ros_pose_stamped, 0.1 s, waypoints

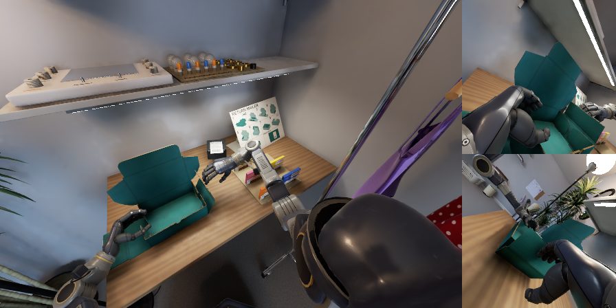R 546 -222 96, 20 46 -86, -1 88 47, 68, tips 15 5 124, 21 88 125, 4 88 125, -12 90 121, -28 91 108. L 518 84 88, 10 -98 -16, -95 -5 -30, 44, tips 15 -17 124, 21 -76 125, 4 -76 125, -12 -76 122, -28 -79 109. Base. Camera 100 -46 652, 66 -40 -64, -52 -86 0
right_pose: {position: {x: 0.5460, y: -0.2221, z: 0.0964}, orientation: {x: 0.020, y: 0.965, z: 0.242, w: 0.101}}
right_gripper: {position: 0.0683}
right_thumb: {thumb_x: 0.0151, thumb_y: 0.0050, thumb_z: 0.1244}
right_index: {index_x: 0.0209, index_y: 0.0882, index_z: 0.1254}
right_middle: {middle_x: 0.0040, middle_y: 0.0883, middle_z: 0.1252}
right_ring: {ring_x: -0.0121, ring_y: 0.0896, ring_z: 0.1214}
right_little: {little_x: -0.0276, little_y: 0.0909, little_z: 0.1083}
left_pose: {position: {x: 0.5184, y: 0.0838, z: 0.0884}, orientation: {x: 0.483, y: -0.590, z: 0.541, w: 0.355}}
left_gripper: {position: 0.0437}
left_thumb: {thumb_x: 0.0147, thumb_y: -0.0169, thumb_z: 0.1243}
left_index: {index_x: 0.0207, index_y: -0.0755, index_z: 0.1254}
left_middle: {middle_x: 0.0041, middle_y: -0.0757, middle_z: 0.1254}
left_ring: {ring_x: -0.0125, ring_y: -0.0759, ring_z: 0.1218}
left_little: {little_x: -0.0276, little_y: -0.0786, little_z: 0.1092}
base: {forward: 0.0000, left: 0.0000, turn_left: 0.000}

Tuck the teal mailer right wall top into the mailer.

right_pose: {position: {x: 0.5472, y: -0.2216, z: 0.0942}, orientation: {x: 0.021, y: 0.965, z: 0.242, w: 0.100}}
right_gripper: {position: 0.0690}
right_thumb: {thumb_x: 0.0152, thumb_y: 0.0047, thumb_z: 0.1244}
right_index: {index_x: 0.0209, index_y: 0.0891, index_z: 0.1253}
right_middle: {middle_x: 0.0041, middle_y: 0.0891, middle_z: 0.1252}
right_ring: {ring_x: -0.0122, ring_y: 0.0897, ring_z: 0.1214}
right_little: {little_x: -0.0276, little_y: 0.0914, little_z: 0.1082}
left_pose: {position: {x: 0.5218, y: 0.0859, z: 0.0728}, orientation: {x: 0.493, y: -0.583, z: 0.534, w: 0.363}}
left_gripper: {position: 0.0466}
left_thumb: {thumb_x: 0.0107, thumb_y: -0.0147, thumb_z: 0.1248}
left_index: {index_x: 0.0207, index_y: -0.0760, index_z: 0.1255}
left_middle: {middle_x: 0.0040, middle_y: -0.0759, middle_z: 0.1254}
left_ring: {ring_x: -0.0192, ring_y: -0.0824, ring_z: 0.1220}
left_little: {little_x: -0.0274, little_y: -0.0789, little_z: 0.1092}
base: {forward: -0.0002, left: 0.0000, turn_left: 0.000}
